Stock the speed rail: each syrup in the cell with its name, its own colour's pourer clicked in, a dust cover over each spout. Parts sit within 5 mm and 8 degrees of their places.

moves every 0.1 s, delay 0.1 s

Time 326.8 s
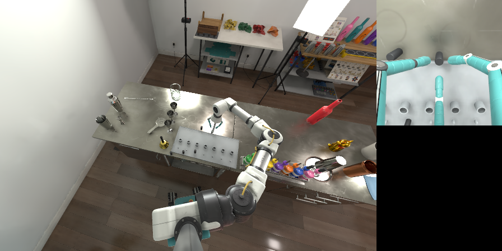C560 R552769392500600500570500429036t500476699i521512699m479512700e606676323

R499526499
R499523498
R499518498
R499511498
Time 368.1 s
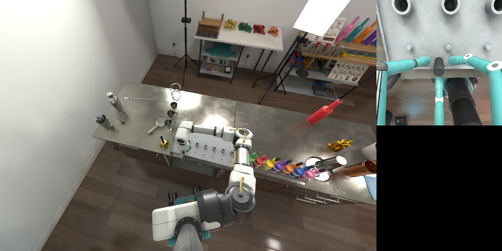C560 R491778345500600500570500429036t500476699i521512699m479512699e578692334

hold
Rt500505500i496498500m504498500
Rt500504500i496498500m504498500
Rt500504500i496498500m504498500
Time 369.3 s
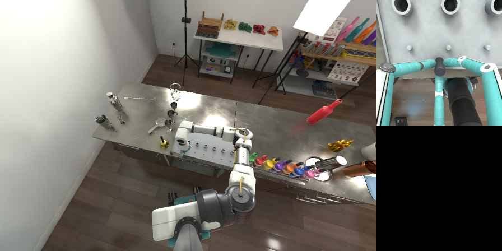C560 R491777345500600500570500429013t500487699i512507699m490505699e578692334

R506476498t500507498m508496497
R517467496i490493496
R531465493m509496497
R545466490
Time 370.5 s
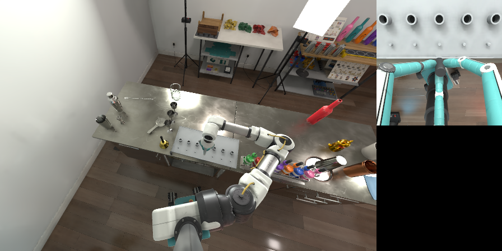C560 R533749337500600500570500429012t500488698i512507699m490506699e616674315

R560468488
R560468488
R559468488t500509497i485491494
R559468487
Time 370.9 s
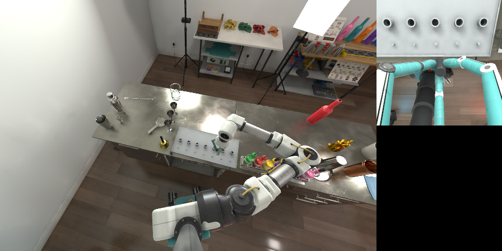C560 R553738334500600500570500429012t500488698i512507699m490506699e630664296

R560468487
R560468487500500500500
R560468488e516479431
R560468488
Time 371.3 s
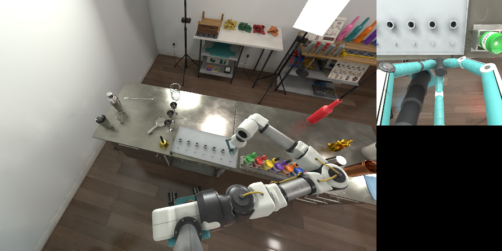C560 R574728330500600500570500429012t500488698i512507699m490506699e639655274

R560468488
R560468487
R560468487
R560468487
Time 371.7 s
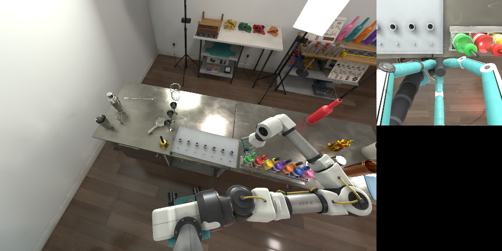C560 R594718327499600500570501429012t500488698i512507699m490506699e642650254

R560468488e497495460
R557471488e496497468
R553477489e496498474
R544490490e496497479
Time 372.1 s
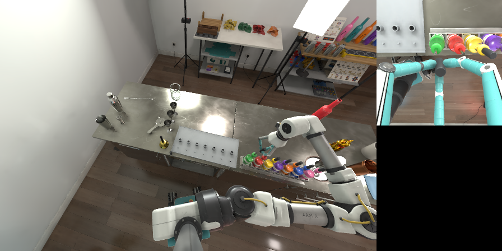C560 R614708323499600500570501429012t500488698i512507699m490506699e641647240

R534504493e497498484
R521517495e498499489
R511524498500499499500e499500493
R504520498e499500497
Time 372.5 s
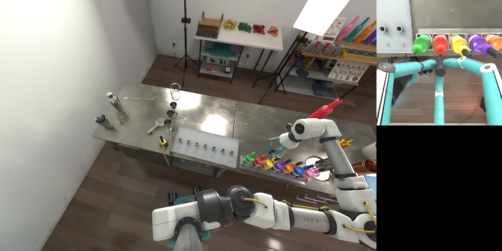C560 R626709321499600500570501429012t500488698i512507699m490506699e639647234

Re500503497
hold
hold
hold
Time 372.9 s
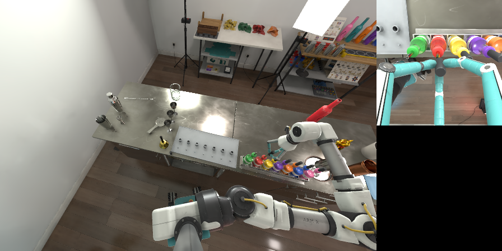C560 R627714321500600500571500429012t500488698i512507699m490506699e639648232

hold
hold
hold
R498498501
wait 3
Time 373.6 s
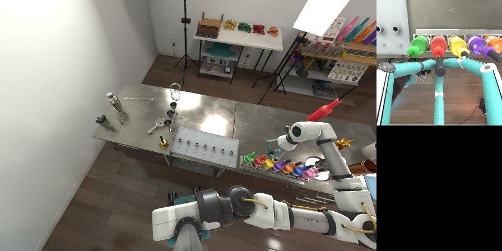C560 R626714321500600500571500429012t500488698i512507699m490506699e639648233

hold
R497504500500500499500t501508498i484491493m512495496
R496509500501500498500
R495512500
R497512499
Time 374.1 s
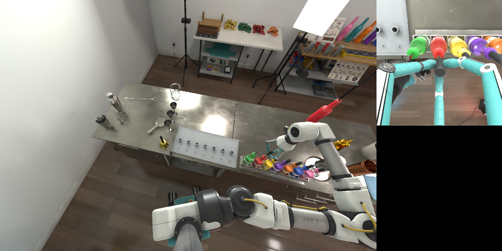C560 R626716321501600501571500429012t500488699i511507699m490506699e639648233

R498512499
R499514499
R499519499
R499523499
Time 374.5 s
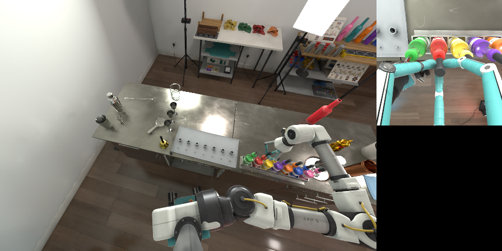C560 R626721321502600501571499429012t500488699i511507699m490506699e639648233

R498522500
R498518500
R498511500
hold
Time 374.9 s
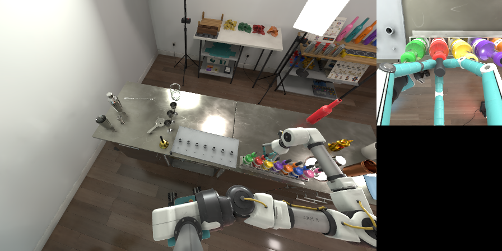C560 R626728321502600501571499429012t500488699i511507699m490506699e639647233

hold
hold
R499499499t500504499i492496497m506497498
R499498499t500501500i500500501m500500501
R499496499t500499500i501500500m499501500
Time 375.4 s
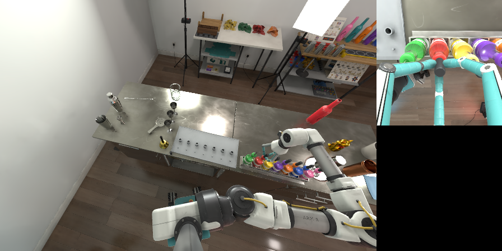C560 R626729321502600501571500429012t500488699i512507699m490506699e639647233

R499495500t500498500i501501500m499501500
R499489500t500498499i501501499m498501499
R498482500t500497500i502501500m498501500
R496470500t500492500i507504500m492505500e500503500
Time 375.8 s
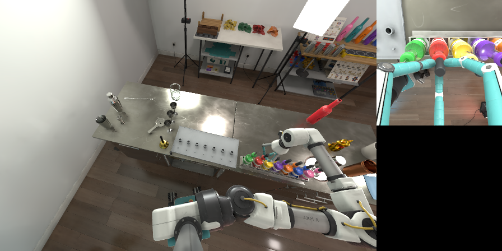C560 R626728321502600501571499429017t500485699i513508699m488507699e639647233

R492462500t500491500m492505500
R483465502t500494500
R473475503i502501500
R459492505
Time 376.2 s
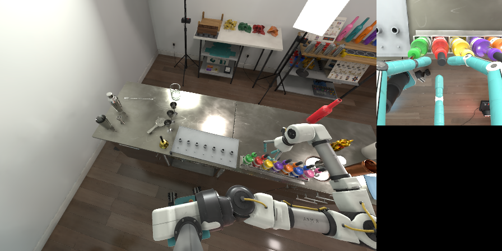C560 R624717322502600501571500429034t500476699i520512699m480512699e639647233

R447505508
R438515509499500500500t500499500
R434518510e505510540
R432520509
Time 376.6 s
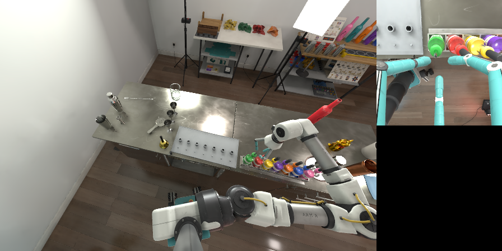C560 R608716324502600501571499429035t500476699i521512699m479512699e641647241

R432519509
R432519508
R432519509500500501500
R432519509
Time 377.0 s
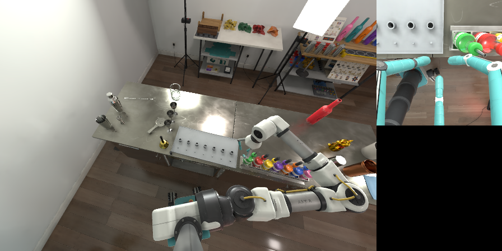C560 R586724327502600500571499429036t500475699i521512699m479512699e641652259

R432520509
R432520508
R432519508
R432519508
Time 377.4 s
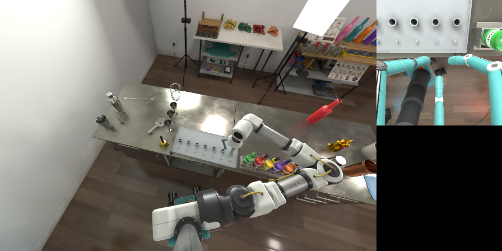C560 R564731330502600500571499429036t500475699i521512699m479512699e636658283

R432519507
R432519507e460521560
R432519507e456518557
R433519508
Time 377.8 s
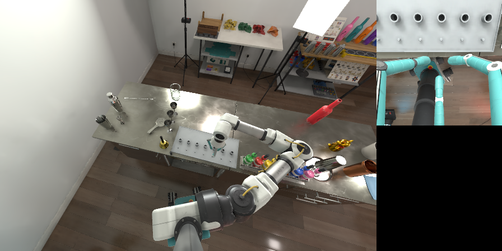C560 R541738333502600500571499429036t500475699i521512699m479512699e624666306

R433519508500500501500
R433519508
R433520507
R433520507
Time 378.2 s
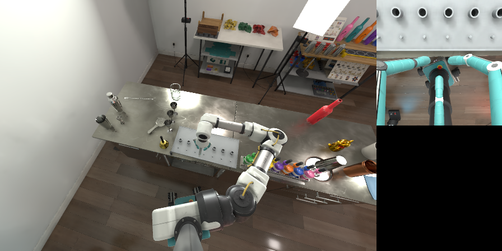C560 R520744336501600499571499429036t500475699i521512699m479512699e606673324

R433519508501500501500
R433519508
R433519508
R432520507
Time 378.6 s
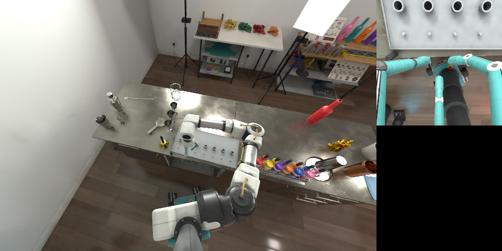C560 R497751339501600499571499429036t500475699i521512699m479512699e585680336

R433519508
R440520507
R449521505
R465524503
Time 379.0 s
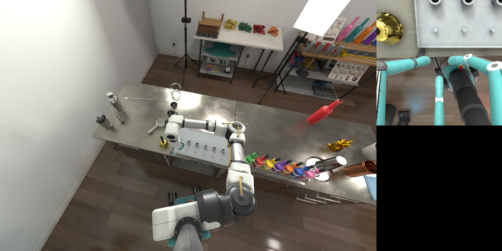C560 R476758342501600499571499429036t500475699i521512699m479512699e564685341

R479525501
R490519501
hold
hold
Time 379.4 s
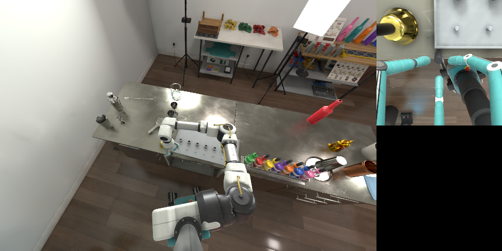C560 R467766343501600500571499429036t500475699i521512699m479512699e555689341

hold
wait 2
R500499498
hold
hold
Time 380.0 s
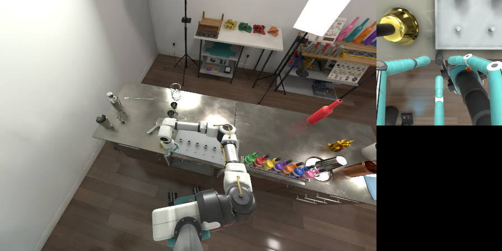C560 R467767344500600500571500429036t500475699i521512699m479512699e555689340

R500500498
hold
hold
hold
R499508499500501501500
